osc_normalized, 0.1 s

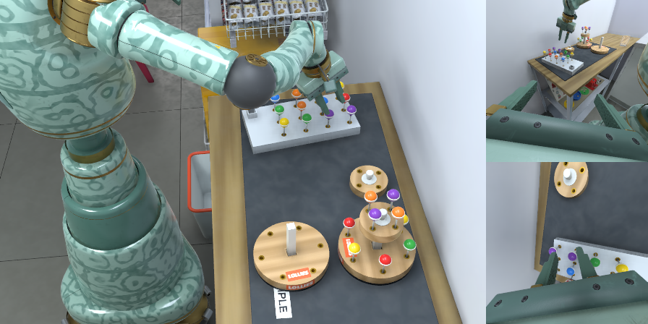R 499 -378 145, 31 -12 -94, -95 4 -32, 36. L 315 133 199, 27 -90 -35, -96 -20 -22, 110. Base. Camera -205 -1184 1095, 33 59 -73, 84 -54 -6

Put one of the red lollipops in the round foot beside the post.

[0.100, 0.081, -0.019, 0.031, -0.010, -0.121, 0.35, 0.000, 0.000, 0.000, 0.000, 0.000, 0.000, -1.00, 0.000, 0.000, 0.000]
